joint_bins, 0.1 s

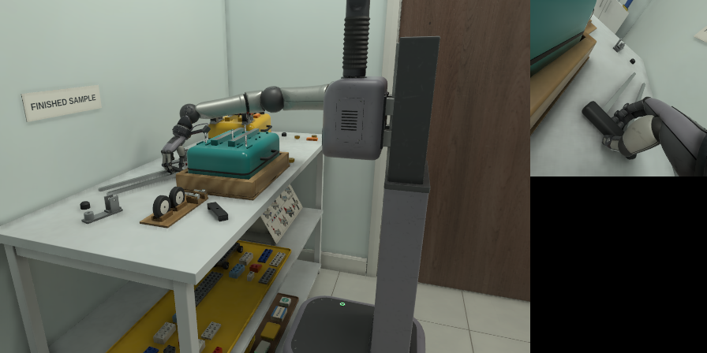R joints 87 12 81 43 -54 -57 -46, 621 33 775, -10 4 -99, 38 92 0, 18, tips 13 23 105, 20 54 105, 5 54 105, -8 34 49. Torso joints 636. Base. Camera -97 1100 1153, 33 -89 -31, -94 -35 -1

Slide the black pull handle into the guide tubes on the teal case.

133 131 127 133 129 126 132 10 128 128 128 128 128 128 128 128 128 128 128 128 128 128 128 128
